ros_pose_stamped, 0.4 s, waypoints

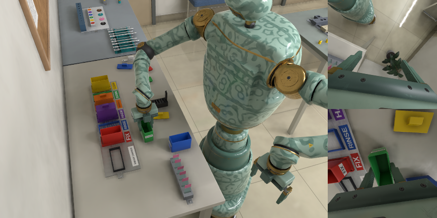R 443 -136 61, -1 1 -100, -98 20 1, 43. L 270 410 178, 1 -1 -100, 0 100 -1, 110. Base. Camera 822 631 1039, -37 -60 -71, -85 53 0
right_pose: {position: {x: 0.4427, y: -0.1360, z: 0.0605}, orientation: {x: 0.633, y: -0.774, z: -0.004, w: 0.001}}
right_gripper: {position: 0.0435}
left_pose: {position: {x: 0.2698, y: 0.4098, z: 0.1778}, orientation: {x: -0.002, y: 1.000, z: -0.003, w: 0.003}}
left_gripper: {position: 0.1100}
base: {forward: 0.0000, left: 0.0000, turn_left: 0.000}

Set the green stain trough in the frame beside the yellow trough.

right_pose: {position: {x: 0.4491, y: -0.1636, z: 0.1205}, orientation: {x: 0.571, y: -0.821, z: -0.003, w: -0.001}}
right_gripper: {position: 0.0400}
left_pose: {position: {x: 0.2701, y: 0.4096, z: 0.1780}, orientation: {x: 0.000, y: 1.000, z: -0.004, w: 0.006}}
base: {forward: 0.0000, left: -0.0001, turn_left: 0.000}
